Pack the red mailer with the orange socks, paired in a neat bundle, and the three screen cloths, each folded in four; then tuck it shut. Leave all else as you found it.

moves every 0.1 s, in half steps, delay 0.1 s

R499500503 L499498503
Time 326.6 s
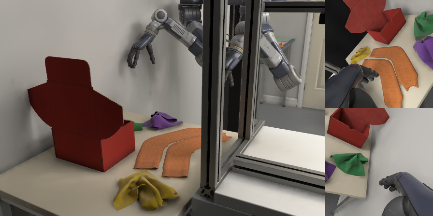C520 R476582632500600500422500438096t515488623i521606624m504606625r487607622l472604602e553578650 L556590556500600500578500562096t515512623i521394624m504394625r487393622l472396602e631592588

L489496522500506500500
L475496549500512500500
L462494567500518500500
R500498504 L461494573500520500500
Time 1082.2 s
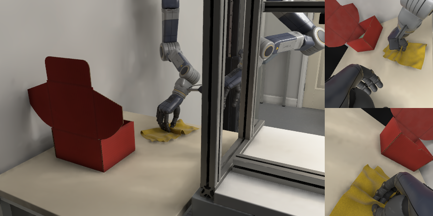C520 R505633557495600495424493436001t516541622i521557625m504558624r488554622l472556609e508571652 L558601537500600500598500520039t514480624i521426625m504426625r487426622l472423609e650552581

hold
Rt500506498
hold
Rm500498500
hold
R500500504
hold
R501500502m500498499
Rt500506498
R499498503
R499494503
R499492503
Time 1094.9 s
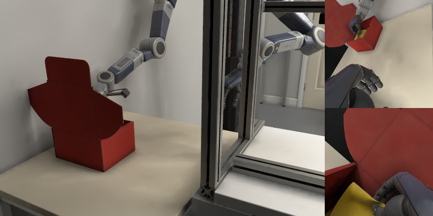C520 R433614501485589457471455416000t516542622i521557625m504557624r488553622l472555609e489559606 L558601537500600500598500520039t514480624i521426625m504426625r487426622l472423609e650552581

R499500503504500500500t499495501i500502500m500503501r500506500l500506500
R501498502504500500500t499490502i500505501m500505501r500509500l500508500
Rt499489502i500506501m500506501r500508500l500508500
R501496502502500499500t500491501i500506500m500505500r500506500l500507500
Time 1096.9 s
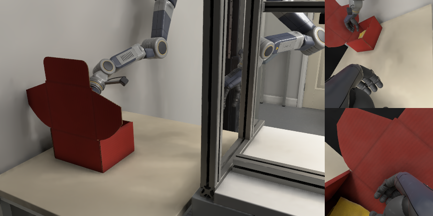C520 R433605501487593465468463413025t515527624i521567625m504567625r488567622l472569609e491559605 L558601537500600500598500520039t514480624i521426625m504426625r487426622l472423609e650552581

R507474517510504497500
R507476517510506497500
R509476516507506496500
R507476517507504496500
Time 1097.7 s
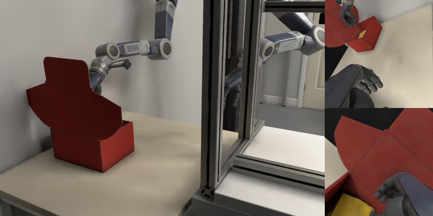C520 R437595508490597479460476411025t515527624i521567625m504567625r488567622l472569609e496561606 L558601537500600500598500520039t514480624i521426625m504426625r487426622l472423609e650552581

R513482523510502494500
R513484523510504494500
R510484522510504494500
R511484524511502496500
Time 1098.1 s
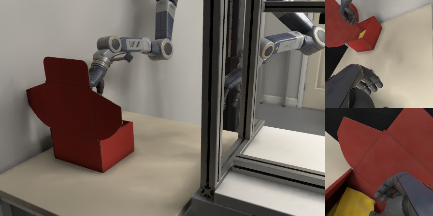C520 R440592513494599487457485411025t515527624i521567625m504567625r488567622l472569609e497561606 L558601537500600500598500520039t514480624i521426625m504426625r487426622l472423609e650552581

R510484522510502497500
R508490514505502497500
hold
hold
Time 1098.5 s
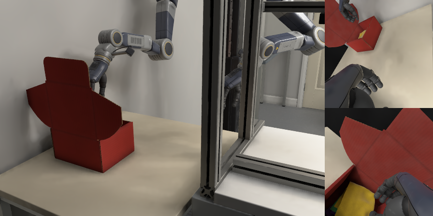C520 R442589517496600493455492411025t515527624i521567625m504567625r488567622l472569609e497561606 L558601537500600500598500520039t514480624i521426625m504426625r487426622l472423609e650552581

hold
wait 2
R498500501
hold
hold
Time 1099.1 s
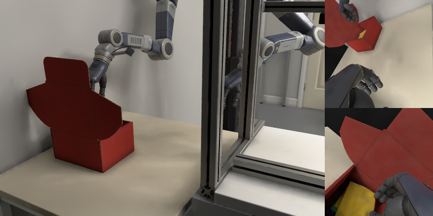C520 R442589517496600494455493411025t515527624i521567625m504567625r488567622l472569609e497561606 L558601537500600500598500520039t514480624i521426625m504426625r487426622l472423609e650552581

R499498503
hold
R497496504t500499500i500501500m500501500r500501500l500501500
R488484507498504501500
R477472508498508501500t500498500i500502500m500502500r500502500l500502500
R471468509496510500500
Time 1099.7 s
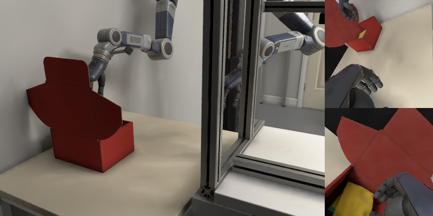C520 R440587518496600493453492412027t515526624i521568625m504567625r488568622l472570609e497561605 L558601537500600500598500520039t514480624i521426625m504426625r487426622l472423609e650552581

R471468509496510500500t500498500i500502500m500502500r500502500l500502500
R473466509497508502500
R473466509497508502500t500498500i500502500m500502500r500502500l500502500
R471468509497510502500
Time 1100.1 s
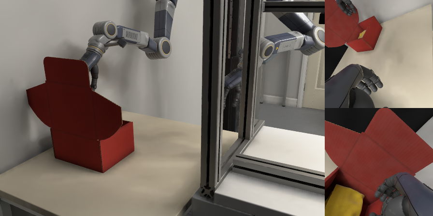C520 R434580519494599490448489416031t515524624i521570625m504569625r488570622l472572609e495559603 L558601537500600500598500520039t514480624i521426625m504426625r487426622l472423609e650552581

R471468509497510502500t500498500i500502500m500502500r500502500l500502500
R471466509496508500500
R471466509496508500500t500498500i500502500m500502500r500502500l500502500
R469470506497508502500
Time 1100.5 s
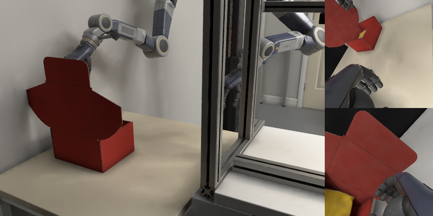C520 R427573520493599488442486420034t514522624i521572625m504572625r488572622l472574609e492557601 L558601537500600500598500520039t514480624i521426625m504426625r487426622l472423609e650552581

R467474503497508502500t501497500i500502500m500503500r500502500l500503500
R466476501496508500500m500502500
R464474502496506500500t500497500i500502500m500503500r500503500l500503500
R464476502497506502500t500498500
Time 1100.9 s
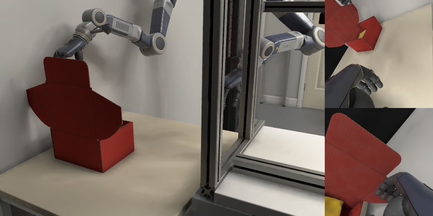C520 R420568520492599485437484424040t515520624i521574625m504574625r488574622l472577609e489554599 L558601537500600500598500520039t514480624i521426625m504426625r487426622l472423609e650552581

R466474501495506503500t500497500i500502500m500502500r500503500l500502500
R466474501495508503500t500498500i500502500
R465476499495508503500
R470484492
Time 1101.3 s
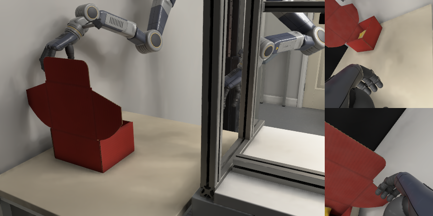C520 R412562520489598483434480428045t515517624i521576626m504577625r488577622l472579609e485551596 L558601537500600500598500520039t514480624i521426625m504426625r487426622l472423609e650552581

R474492482497502499500
R476494477496502500500
R477496479497502502500
R481498479
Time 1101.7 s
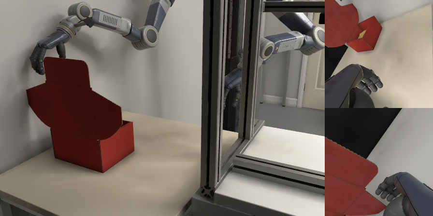C520 R406561515489597481433478429045t515517624i521577626m504577625r488578622l472579609e482546593 L558601537500600500598500520039t514480624i521426625m504426625r487426622l472423609e650552581

R486500480
R487502482
R486502480
R485502478
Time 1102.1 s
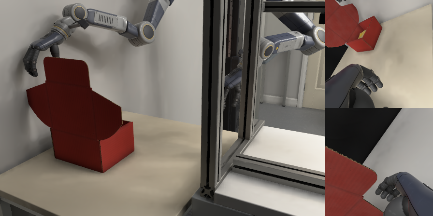C520 R402561511488597481432478430045t515517624i521577626m504577625r488578622l472579609e478542591 L558601537500600500598500520039t514480624i521426625m504426625r487426622l472423609e650552581

R488502479
R494500490
hold
hold
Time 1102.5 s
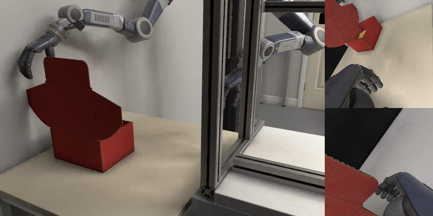C520 R400562507488597481432478430045t515517624i521577626m504577625r488578622l472579609e476538589 L558601537500600500598500520039t514480624i521426625m504426625r487426622l472423609e650552581

hold
hold
hold
R499508503500502500500i500499500r500499500
R499518503t500502500l501499500
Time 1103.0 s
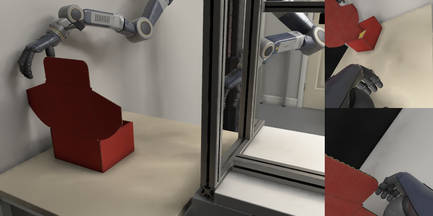C520 R400562507488597480432478430045t515517624i521577626m504577625r488578622l472579609e476538589 L558601538500600500598500520039t514480624i521426625m504426625r487426622l472423609e650552581

R501524502t500501500m500499500
R501522502i500499500r500499500
R499522503
R499522503r500499500l500499500
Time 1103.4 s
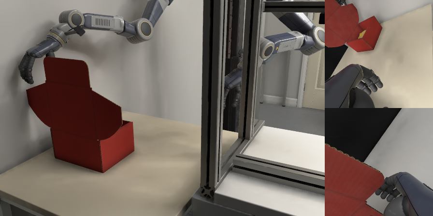C520 R400567507488597481432478430043t515518624i521576626m504576625r488577622l473578609e476539590 L558601537500600500598500520039t514480624i521426625m504426625r487426622l472423609e650552581

R501522502499502498500t500505500i500497500m500499500
R501520502t500501500i500499500r500499500
R499520503t500504500i500497500m500499500
R500520504t500501500m500497500r500497500l500497500
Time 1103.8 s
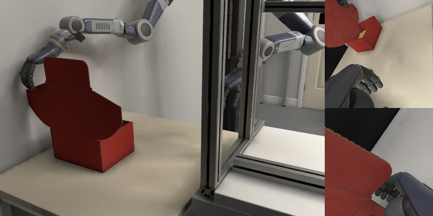C520 R400572506489597480431478431039t515520624i521574625m504575625r488576622l473577609e476540591 L558601537500600500598500520039t514480624i521426625m504426625r487426622l472423609e650552581

R501514502500504500500t500504500i500497500m500499500
R501508502503506501500t500502500i500497500m500497500r500496500l500497500
R503504501504506500500i500498500m500499500r500496500l500497500
R501504502503506498500t500506499i500496499m500498500r500495500l500495500
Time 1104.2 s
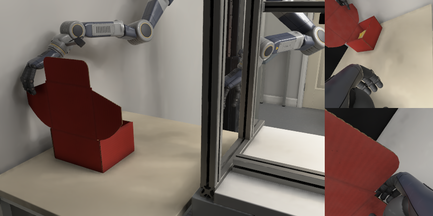C520 R399575507488598482429479432034t515523624i521571625m504573625r488573622l473575609e476540591 L558601538500600500598500520039t514480624i521426625m504426625r487426622l472423609e650552581

R500504500502506499500t500504500i500497500m500495500
R499506503502506499500i500495500r500495500l500495500
R499504503503506501500t500502500m500495500
R501504502502506499500t500501500i500499500m500499500l500497500
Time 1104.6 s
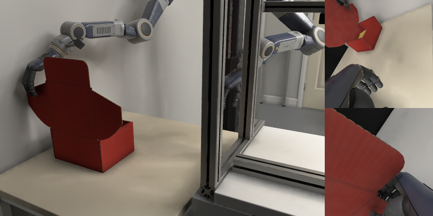C520 R399577506488598484426481435025t515527624i521567625m504568625r488567622l473569609e476539590 L558601537500600500598500520039t514480624i521426625m504426625r487426622l472423609e650552581

R504502503499512498500t500506499i500498499m500499499
R506498506496518497500t500508498i500496499m500498499r500499500l500498500
R507496508495522498500t501510497i500495498m500497499
R507496508493522499500t501509498i500496499r500496500l500499500
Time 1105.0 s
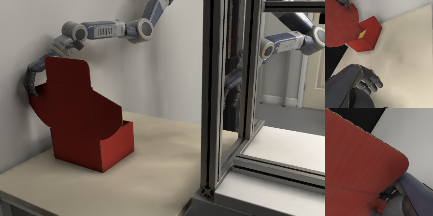C520 R399577507488598485421482442018t515531623i521563625m504566624r488564622l472567609e477539589 L558601537500600500598500520039t514480624i521426625m504426625r487426622l472423609e650552581

R504494507493522499500t501508498i500497500m500498500
R504494507494522497500
R505494509491522496500t501508498i500498500m500498500r500498500
R505496509491522496500i500498499m500498500r500497499
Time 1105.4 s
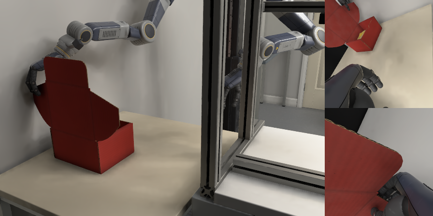C520 R400577508487598482412480457011t515535623i521559624m504563624r488561622l472568609e480541589 L558601538500600500598500520039t514480624i521426625m504426625r487426622l472423609e650552581

R505496509491522496500t501507498m500498500
R505494509491520496500i500498500m500498500
R505496509492520498500
R505496509491522496500
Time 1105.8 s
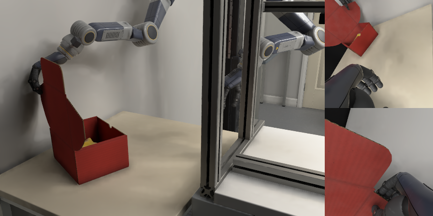C520 R401576509487597477406481473005t516539622i521557623m504561624r488560622l473566609e482542589 L558601537500600500598500520039t514480624i521426625m504426625r487426622l472423609e650552581

R505496509488522495500t500503499
R504498511486520496500t501502500
R504500511485518494500t501501501i500502501r500499499l500499500e515506498
R504500511485520494500t500497501i500504501m500501501r500501500l500498500
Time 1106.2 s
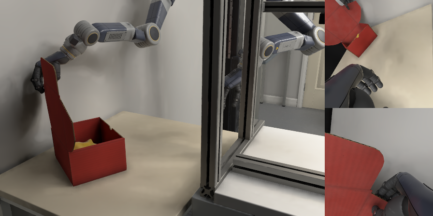C520 R402576510486595471402482490005t515538622i521556624m504560624r488560622l473567609e484544590 L558601537500600500598500520039t514480624i521426625m504426625r487426622l472423609e650552581

R505502513485520494500t500495501i500505501m500502501r500502500
R505502513487518493500i500504501
R504502507493512495500t501497501l499497500
R502502503497504499500
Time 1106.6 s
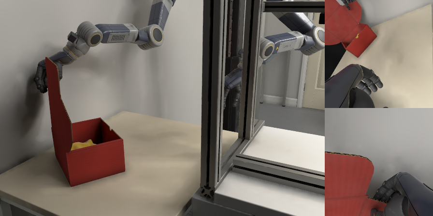C520 R403576512485592463401486505014t514532624i521561625m504562625r488562622l474566609e487545590 L558601537500600500598500520039t514480624i521426625m504426625r487426622l472423609e650552581

hold
Rt501501500l498498500
Rt501502500l498498500
hold
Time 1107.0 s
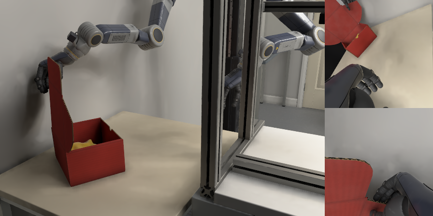C520 R403576512485592463401486507017t515530625i521561625m504562625r488562622l473565609e487546590 L558601537500600500598500520039t514480624i521426625m504426625r487426622l472423609e650552581

L497498504498498501500
Rt501503499l499498499 L481498506497494506500
L462496510495490512500
Rt501503499 L453496510494488515500
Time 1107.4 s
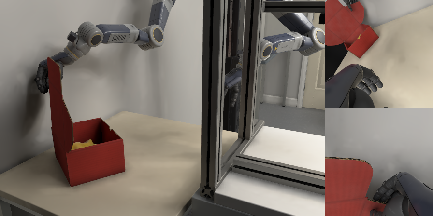C520 R403576512485592463401486507016t515531625i521561625m504562625r488562622l472564609e487546590 L555601538497600499597503523039t514480624i521426625m504426625r487426622l472423609e649553582

Rl499498500 L451496511494488517500
Rt501503499 L453496510494488517500
L453496510493488516500l500501500
Rt501504500 L451496511493488516500
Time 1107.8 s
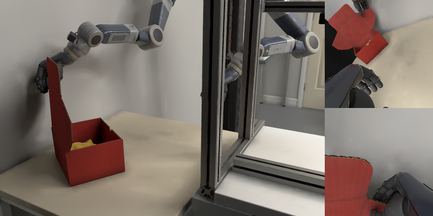C520 R403576512485592463401486507016t515531624i521561625m504562625r488562622l472564609e487546590 L544600539485599493593516532039t514480624i521426625m504426625r487426622l472423609e645557588

L451496511495488516500
L451496511495488516500
L453496510493488516500t501499500i500501500m500501500
L453496510493488516500
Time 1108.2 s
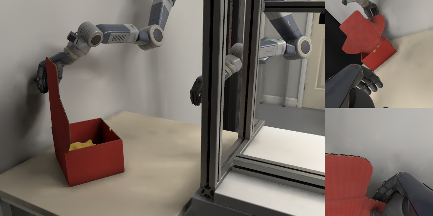C520 R403576512485592463401486507015t515532625i521561625m504562625r488562622l472564609e487546590 L533600541474596487587529539039t514480624i521426625m504426625r487426622l472424609e639561592

Rt501503499l500499500 L452496509494490515500
L448496490497494511500
Rl499499500 L444496470
Rt501503499l499498500 L443498461500500500500
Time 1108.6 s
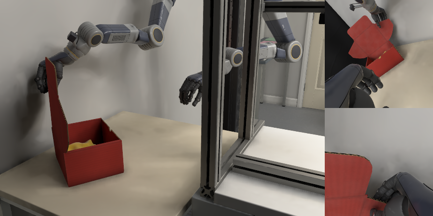C520 R403576512485592463401486507014t515532625i521561625m504562625r488562622l472564609e487546590 L522599540467593482582538543037t515480624i521427625m504427625r487426622l472424609e631565596

L442496459501500497500r500501500
L444496458
L445496460
L445496460
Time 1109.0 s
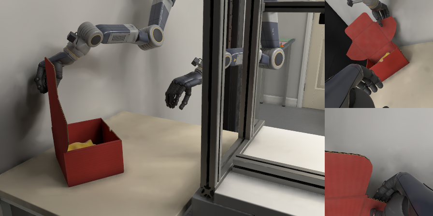C520 R403576512485592463401486507014t515532624i521561625m504562625r488562622l472564609e487546590 L509598530468593483582536544037t515479624i521427625m504427625r487426622l472424609e613571594

Rt501502499 L445494460500500500500
R501498502 L445496460
L444496458l500501500
L444496458499500498500
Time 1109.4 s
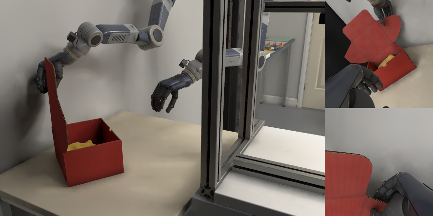C520 R403576512485592463401487507015t515532624i521561625m504562625r488562622l472564609e487546590 L496598521468593483583536544037t515479624i521427625m504427625r487427622l472424609e593572592

L447494459e414480482
L447494459
L443496461500500500500t500499500i500501500
Rt500503500 L445496460m500501500
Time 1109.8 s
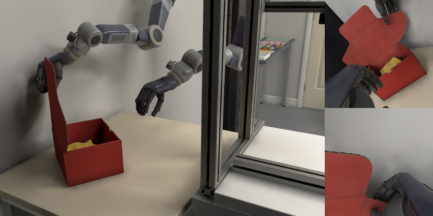C520 R403576512485592463401487507015t515532624i521561625m504562625r488562622l472564609e487546590 L484597511469594484583535544037t515479624i521427625m504427625r487427622l472425609e575568588

L447496459
Rl499499499 L447496459
L448496460
L457500472
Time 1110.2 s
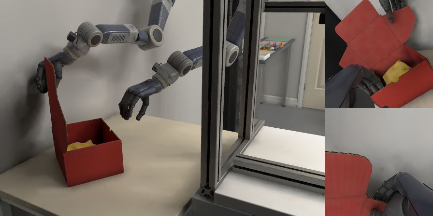C520 R403576512485592463401487507015t515532625i521561625m504562625r488562622l472564609e487546590 L471597502470594484583534544036t515479624i521428625m504428625r487427622l472425609e562561579

Rl499498500 L468506484500500500500
L474510490
L475508489
Rl500498500 L474508490
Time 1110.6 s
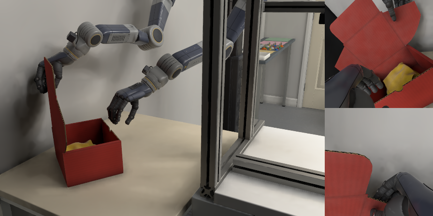C520 R403576512485591463401487507014t515532624i521561625m504562625r488562622l471564609e487546590 L464599497470594484583534544036t515479624i521428625m504428625r487427622l472425609e555554573

L475508489
Rt501502499 L485506494
Rl499498500 L497500499
hold
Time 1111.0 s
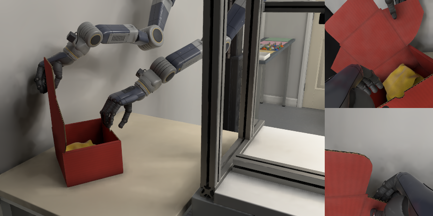C520 R403576512485592463401487507014t515532624i521561625m504562625r488562622l472564609e487546590 L459601495470594484583534544036t515479624i521428625m504428625r487427622l472425609e551550568

Rl498498500
Rt501502500
hold
Rl499499499
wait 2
Rl498499500 L504498500
Rl498498500
